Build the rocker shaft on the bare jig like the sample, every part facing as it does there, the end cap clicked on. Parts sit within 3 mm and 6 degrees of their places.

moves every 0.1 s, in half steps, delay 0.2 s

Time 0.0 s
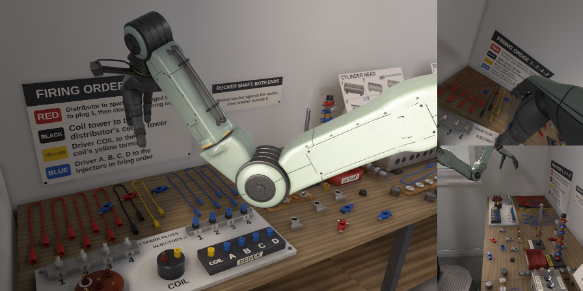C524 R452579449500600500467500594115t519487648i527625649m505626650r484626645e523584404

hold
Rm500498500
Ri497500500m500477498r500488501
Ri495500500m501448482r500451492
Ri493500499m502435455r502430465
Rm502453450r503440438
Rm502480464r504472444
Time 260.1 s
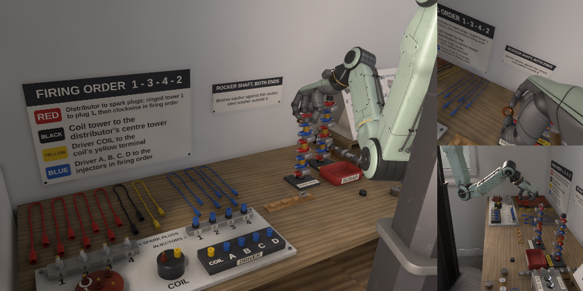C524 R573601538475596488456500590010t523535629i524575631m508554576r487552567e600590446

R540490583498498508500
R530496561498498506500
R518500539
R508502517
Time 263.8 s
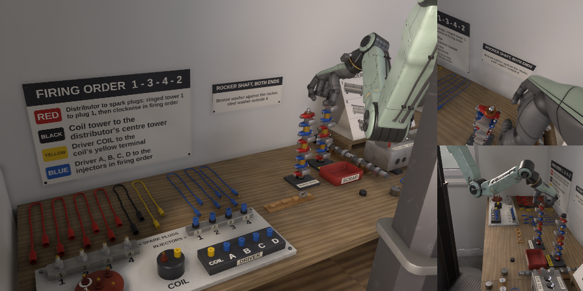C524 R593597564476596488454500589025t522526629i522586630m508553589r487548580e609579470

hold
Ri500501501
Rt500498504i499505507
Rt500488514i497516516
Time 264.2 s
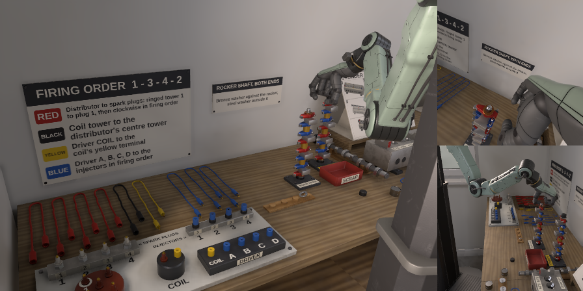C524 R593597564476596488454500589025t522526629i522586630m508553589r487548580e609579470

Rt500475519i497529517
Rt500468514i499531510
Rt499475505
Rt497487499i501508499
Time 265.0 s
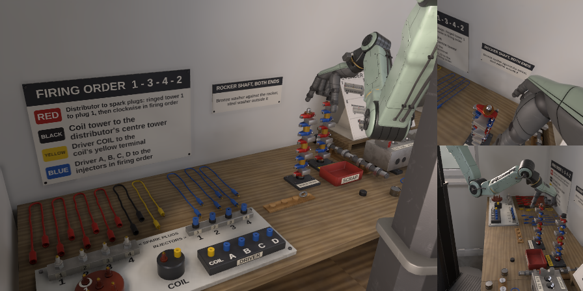C524 R594597564476596488454500589080t520488648i520622649m508553589r487548580e609579470

hold
Rt500502501i500498501
Rt500505501i500494501
Rt500508501i500490501
Rt500511501i500490500
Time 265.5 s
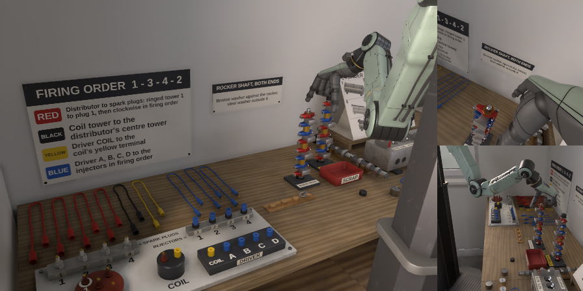C524 R593597564476596488454500589079t519488648i520620650m508553589r487548580e609579470

Rt500510501i500490500
Rt500507499i500490499
Rt500505499i500490500
Rt500507499i500489500
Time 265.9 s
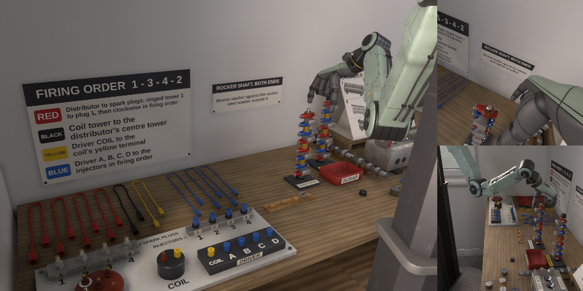C524 R593597564476596488454500589059t520501649i520606650m508553589r487548580e609579470

Rt500510500i500489500
Rt500511500i500489500
Rt500511500i500495500
Rt500510500i500495500
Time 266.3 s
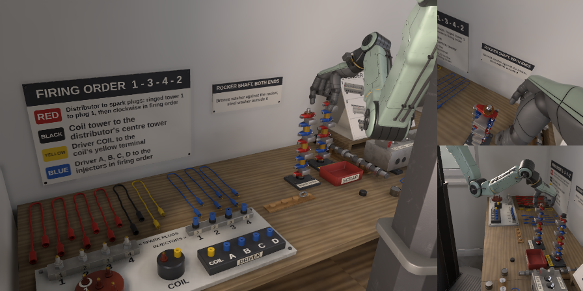C524 R593597564476596488454500589043t520511649i520592650m508553589r487548580e609579470

Rt500510500
Rt500500499i500496500
Rt500504499i500492499m500500498r500500497
Rt500501500i500499500m499500501r500500501
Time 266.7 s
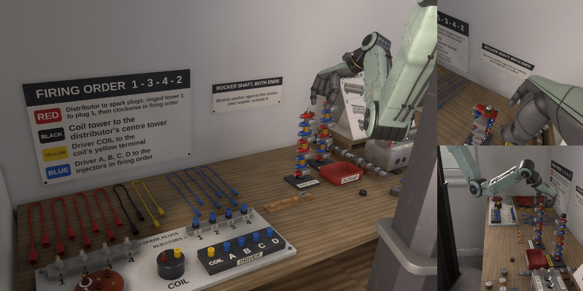C524 R593597564476596488454500589029t520522649i520587650m508553589r487548580e609579470

Rt500504500r500500501
Rt500501500i500502500
Rt500502500i499502500
hold
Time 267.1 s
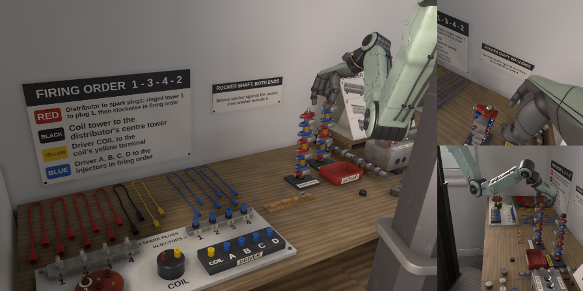C524 R593597564476596488454500589026t520524648i520586650m508553590r487548580e609579470

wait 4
R502502499
R520512483500502500500
R541526466500504500500
R556540452500506500500
R559552442499506502500
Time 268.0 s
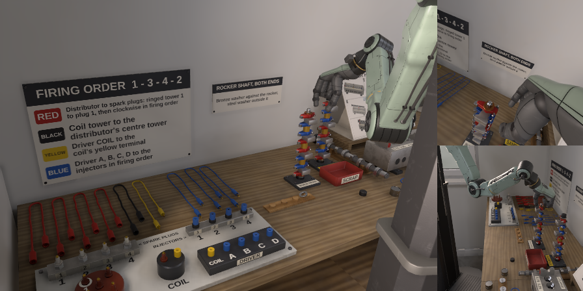C524 R598600560476596488455500589026t520525648i520587650m508553590r487548580e610581466

R548566437499506502500
R533576439498508501500
R512586443498508501500
R492590450498508501500
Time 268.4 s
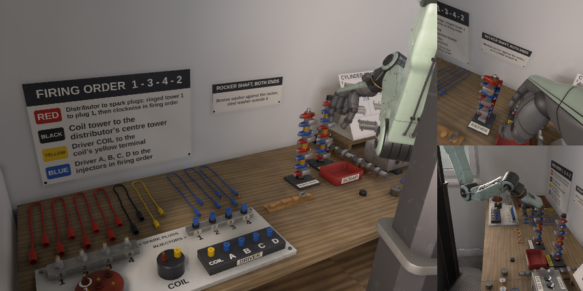C524 R609614547474596489460500592026t520525648i520587650m508553590r487548580e611588451

R476590455497508503500
R461590462499508504500
R453588468499508502500
R448586470499508502500
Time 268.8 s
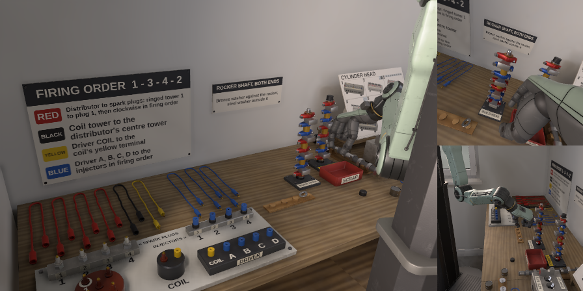C524 R604634537470595489466500594026t520525648i520587650m508553590r487548580e605592436

R450582471499508504500
R456574473499508504500
R468554482
R478536489502504501500
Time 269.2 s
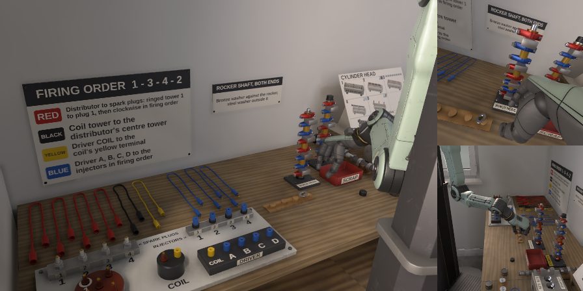C524 R593652530468594490472501596026t520525648i520587650m508553590r487548580e601594426

R492516493
R497504497
hold
hold
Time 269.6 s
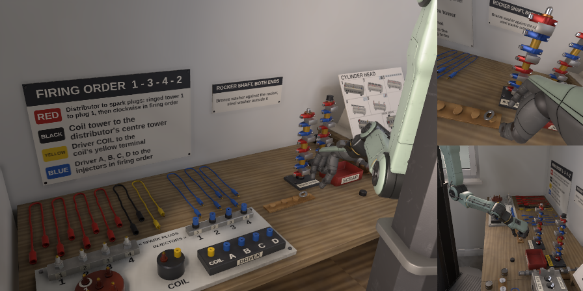C524 R590656529467594491473500596026t520525648i520587650m508553590r487548580e600594423

hold
R484510483
R467522463
R463528456
R468526461
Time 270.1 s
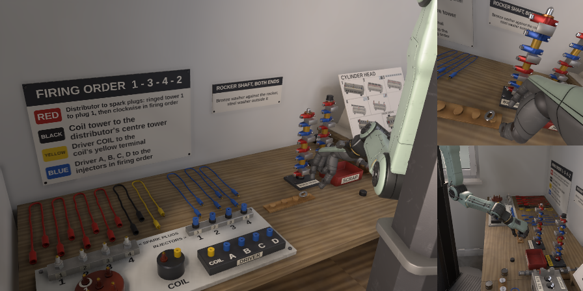C524 R588658526467594491473500596026t520525648i520587650m508553590r487548580e599595419

R477528472
R487526486
R501516496
R511506499
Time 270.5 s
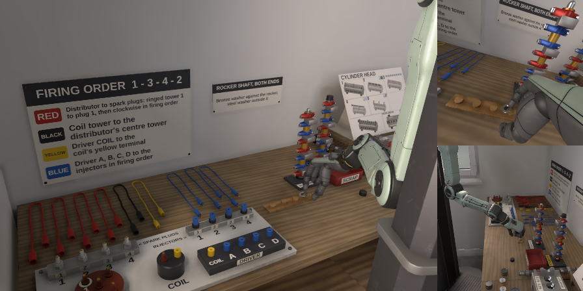C524 R581664519468594491473500596026t520525648i520587650m508553590r487548580e597594413

R515500500
R512500501
hold
R502498501
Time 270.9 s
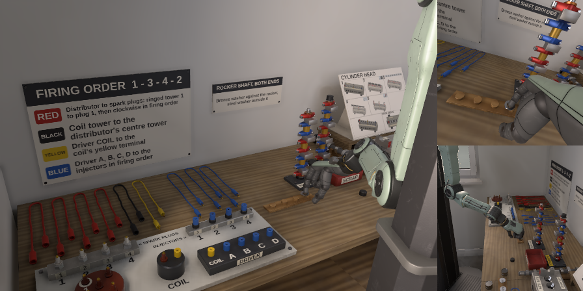C524 R583665519467594491473500596026t520525648i520587650m508553590r487548580e597595414

R501484502
R505470510
R515468525
R524472540
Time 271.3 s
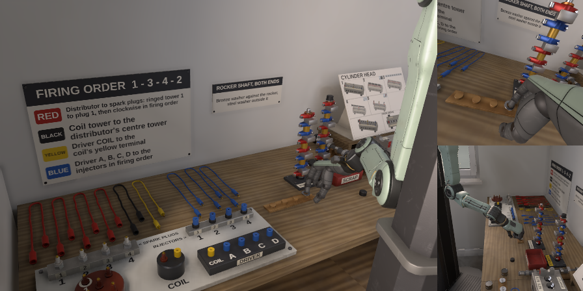C524 R584663519467594491473500596026t520525648i520587650m508553590r487548580e597595414

R523476542
R519482535
R511490518
R505496506500500500500
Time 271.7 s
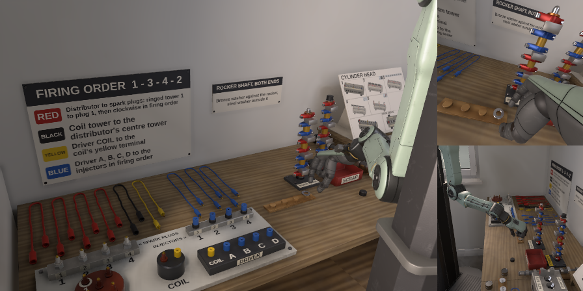C524 R589657527467594491473500596026t520525648i520587650m508553590r487548580e599594422

hold
hold
hold
R485516496
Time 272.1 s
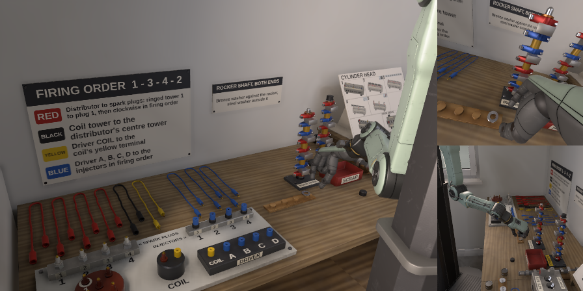C524 R590656529467594491473500596026t520525648i520587650m508553590r487548580e600594423

R469530491
R465536490
R469536491t500501500i500499500
R479534494t500504500i501495500
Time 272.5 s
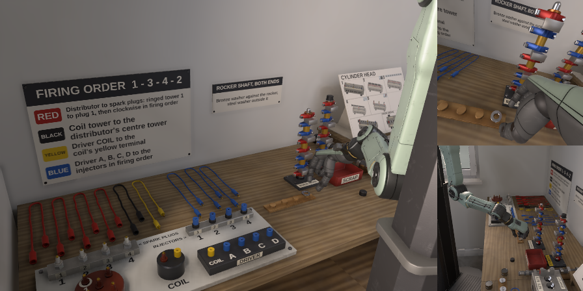C524 R586661528467594491473500596026t520525648i520587650m508553590r487548580e599594422

R488528497i500495500
R494514500t500504500i500495500
R498504499t500503500i500495500
Rt499503500i500495500
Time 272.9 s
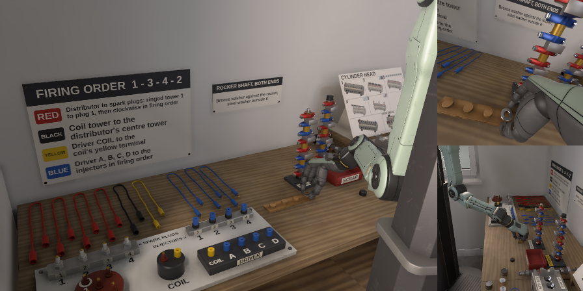C524 R581668526467594491473500596021t520528648i520583650m507553590r487548580e599594422

Rt499503500i500495500
Rt500503500i501495500
Rt500501500i500497499
Rt501506499i501493498m500500498r500500498
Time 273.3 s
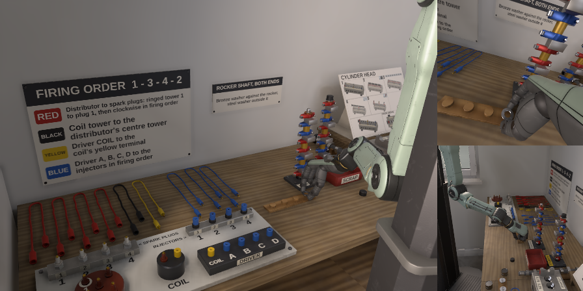C524 R581668526467594491473500596016t519531649i520579650m507553590r487548580e599594421

Rt501511498i501489497m501500496r500500496
R500496500t502513497i502489497
R498474499t501514497i502488497m500500496r500500496
R496448499m500500496r500500497
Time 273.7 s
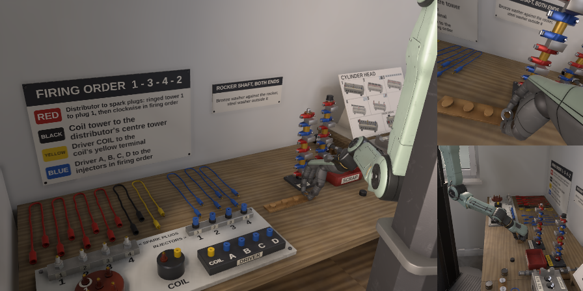C524 R581668526467594491473500596014t519531649i521576650m508553587r487549577e599594421

R490426497m500500496r500500497
R485414496m500500496r500500497
R481406494499498502500
R479402494m500500496r500501497
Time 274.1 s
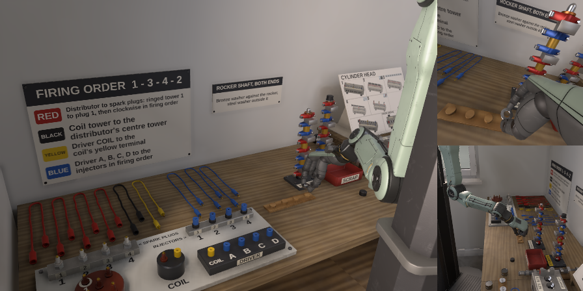C524 R580655526467594491473500596013t520533649i521576650m508553582r487549573e598595418

R476400495
R474400495498498499500m500500497r500501497
R476400495m500501497r500501498
R479400500
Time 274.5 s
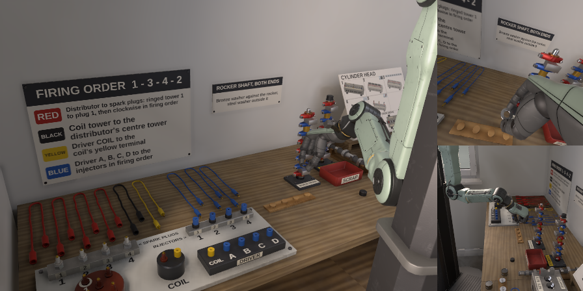C524 R575633525467594491473499596013t520533649i521576650m508553578r487549570e598595418

R483400514499496502500r500502499
R492404529499492502500
R504414549498490501500
R518426568498488501500
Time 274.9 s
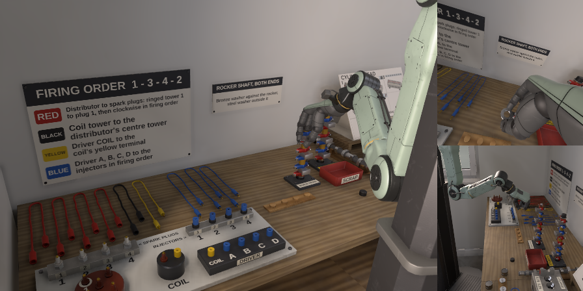C524 R571611526468594491471499596013t520533649i521576650m508554576r487551568e599594428

R528446583499486502500
R534466589500486500500
R537480586500486500500
R535490579500488500500
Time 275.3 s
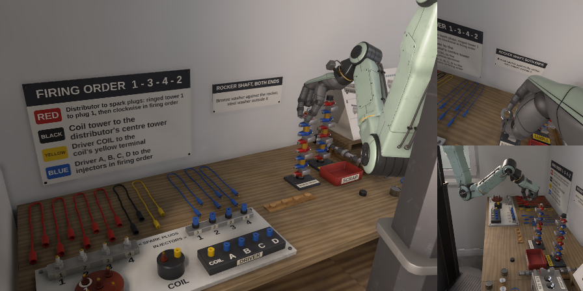C524 R575597541468594487462500593013t520533649i521576650m508554576r487552568e602588452

R528496560500492500500
R518498537502496499500
R508498517
hold
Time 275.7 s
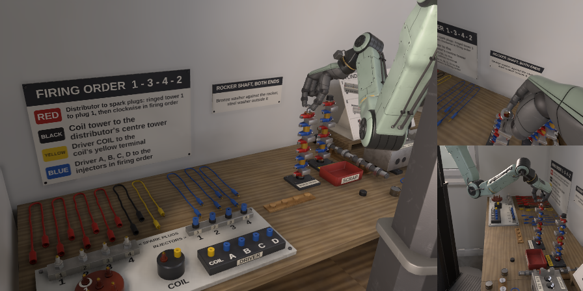C524 R582595556469594483454501589013t520533649i521576650m508554576r487552568e606581466

hold
hold
hold
R502510501
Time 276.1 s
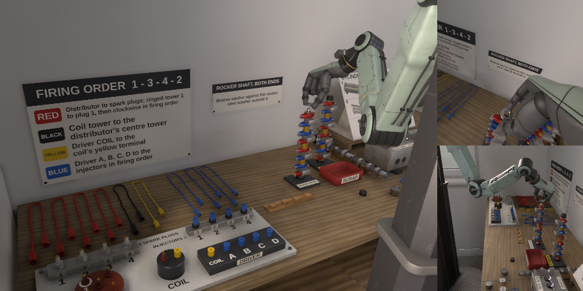C524 R583594558470594484454500589013t520533649i521576650m508554576r487552568e606581466

R504520501
R502522501
R500520500t501509498i501491498
R500520500t500503499i500497499
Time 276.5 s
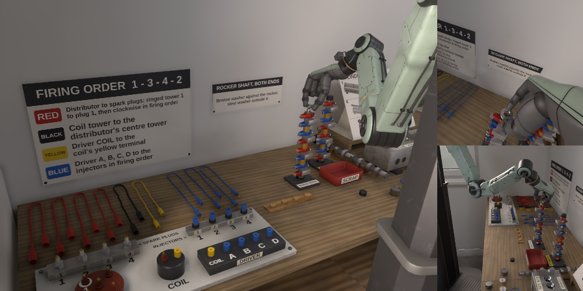C524 R583597558470594484454500589013t520533649i521576650m508554576r487552568e606582465

R500518500t500499500i500500499
Ri500500499
Rt500499500
Rt500499500i500500501
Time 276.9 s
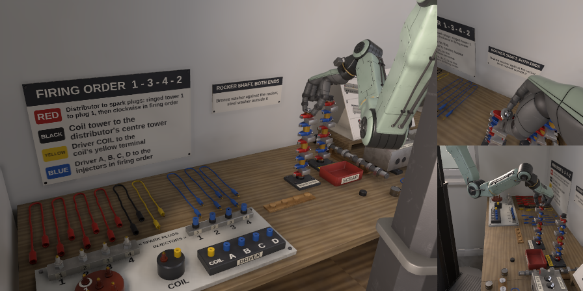C524 R583601558470594484454500589015t520532648i521578650m508554576r487552568e606582464

Rt500497500i500502500
R500500500t500494500i499508500m500499504r500499503
Rt500494500i499510499m500499507r500499506
Ri499506500m500500507r500499506
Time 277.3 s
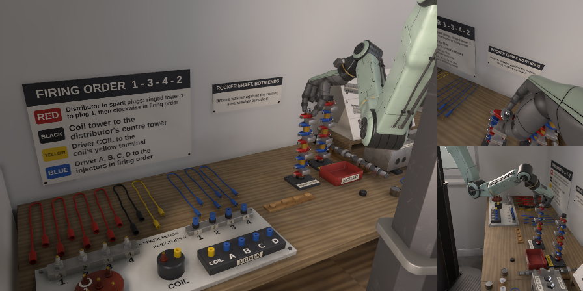C524 R583601558470594484454500589018t520530649i520580650m508554576r487552568e606583464

Rm500500507r500499506
R502496501t500502500m500499508r500498507
R506478502t500501500
R515460506t500505500i500497500m500500503r500499502
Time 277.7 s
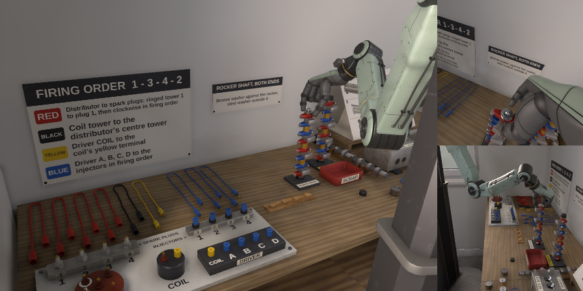C524 R583601558470594484454500589026t520525648i519588650m508553585r487550575e606582464

R535464516t500501500i500499500r500500501
R554484522500498500500
R565516513t500504499i501495499m500500499r500500499
R568544497500498500500t499500500i500499500m499500501r500499500
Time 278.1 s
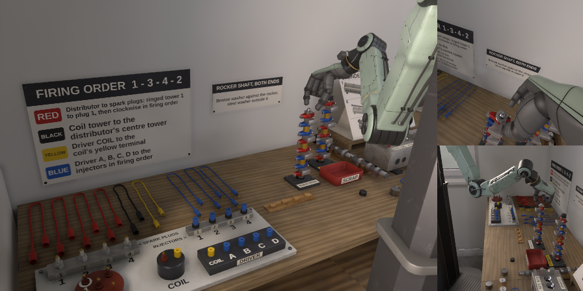C524 R588594560470594485454500589022t520528648i520586650m508552589r487549579e609579469

R564566479500496500500t500501500i500498500m499500501
R563578469501496498500t500505499i500495499m500500498r500500498
R562582466501496498500t500499500i499500500m500501500r500501500
R561584468500494500500i500501501m500500501
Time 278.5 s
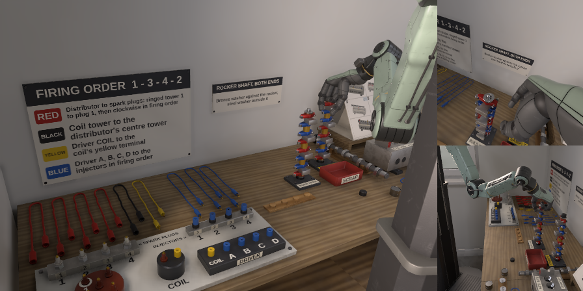C524 R603605559470594484452500588020t519529648i520585650m508552589r487548580e614581465

R563584470t500496501r500500502
R563586469501496498500
R562584466501496498500
R562582466498496499500
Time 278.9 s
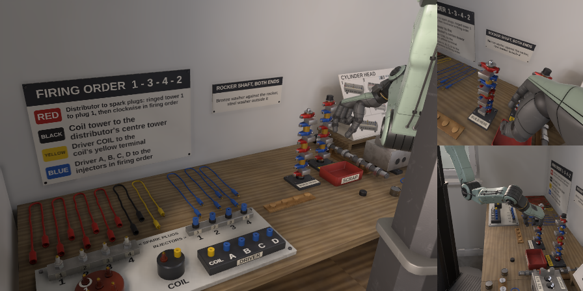C524 R617624552470594483449500586021t519528648i520585650m508552589r487549580e619583460

R561582468499496498500
R561582470501496498500
R559580469501496498500
R554572472501496498500
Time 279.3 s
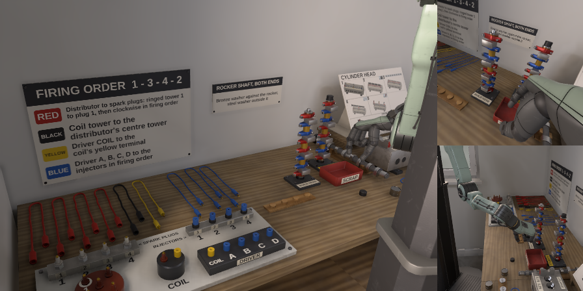C524 R631643544471594481446500584022t519528649i520585651m508552590r487548580e625581459

R542554479501496498500
R527534487
R512516495
hold
